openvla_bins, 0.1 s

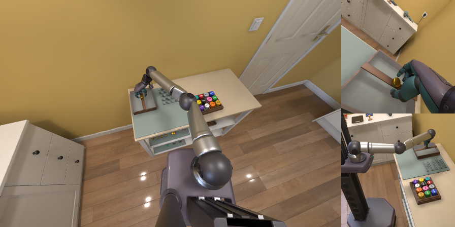R -237 -140 935, 0 52 86, -96 24 -15, 25, tips 15 19 124, 15 74 125, 6 43 75, -10 40 66, -21 39 60. Base. Camera 812, 0 -51 -86

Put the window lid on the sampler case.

128 129 129 128 128 128 66 128 128 128 128 128 128 128 128 128 128 128 128 128 128 128 128 128 128
